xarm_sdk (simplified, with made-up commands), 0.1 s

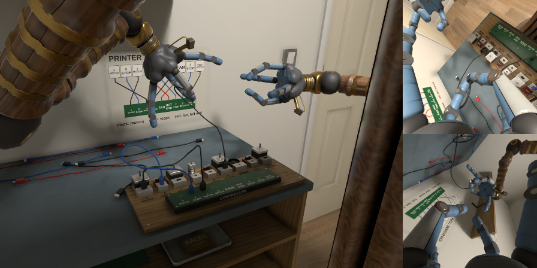R 583 -203 253, 34 94 0, 0 0 100, 24, tips 0 -22 178, 146 0 157, 0 21 178, -145 0 158. L 611 9 232, -3 -62 -79, -100 3 2, 5, tips 0 14 177, 140 0 161, 0 -10 178, -140 0 160. Base. Camera -176 386 451, 82 -44 -37, -47 -88 1
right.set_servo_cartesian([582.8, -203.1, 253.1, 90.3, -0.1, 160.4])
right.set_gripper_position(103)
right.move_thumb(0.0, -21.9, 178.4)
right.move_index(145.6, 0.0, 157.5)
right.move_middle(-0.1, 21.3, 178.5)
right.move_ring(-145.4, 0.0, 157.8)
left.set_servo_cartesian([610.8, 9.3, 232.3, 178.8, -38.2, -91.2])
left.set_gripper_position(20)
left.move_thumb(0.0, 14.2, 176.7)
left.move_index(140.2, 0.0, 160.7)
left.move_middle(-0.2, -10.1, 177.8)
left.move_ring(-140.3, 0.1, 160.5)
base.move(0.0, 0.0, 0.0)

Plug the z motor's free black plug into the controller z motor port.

right.set_servo_cartesian([582.4, -202.3, 253.6, 90.2, -0.2, 160.7])
right.set_gripper_position(104)
right.move_thumb(0.0, -22.0, 178.4)
right.move_index(145.3, 0.0, 157.9)
right.move_middle(-0.2, 21.6, 178.5)
right.move_ring(-145.2, 0.0, 158.0)
left.set_servo_cartesian([602.4, 10.6, 231.1, 179.4, -20.0, -91.0])
left.set_gripper_position(0)
left.move_thumb(0.0, -14.6, 155.0)
left.move_index(140.3, 0.0, 160.6)
left.move_middle(-0.2, 32.9, 138.8)
left.move_ring(-140.2, 0.1, 160.8)
base.move(0.0, 0.1, 0.0)
